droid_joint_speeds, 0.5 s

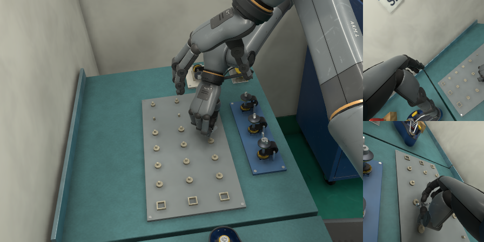R joints 30 56 -60 107 59 -37 -7, 510 -123 32, 0 1 -100, 51 86 1, 3, tips 17 31 107, 25 57 109, 6 44 66, -13 41 58. L joints 53 54 -40 137 49 -104 75, 498 92 369, 0 0 -100, -100 0 0, 96, tips 17 13 122, 29 -106 123, 6 -107 125, -18 -107 121. Torso joints 743. Camera 516 642 753, 7 -75 -66, -100 -1 -8

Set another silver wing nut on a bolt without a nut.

[0.06, 0.45, 0.01, 0.54, 0.69, -0.16, -0.80, 1.00, 0.000, 0.000, 0.000, 0.000, 0.000, 0.000, 0.000, 0.000, 0.000, 0.000, 0.000, 0.000, 0.00, 0.00, 0.00, 0.00, 0.00, 0.00, 0.00, 0.00, 0.000, 0.000, 0.000, 0.000, 0.000, 0.000, 0.000, 0.000, 0.000, 0.000, 0.000, 0.000, 0.000]
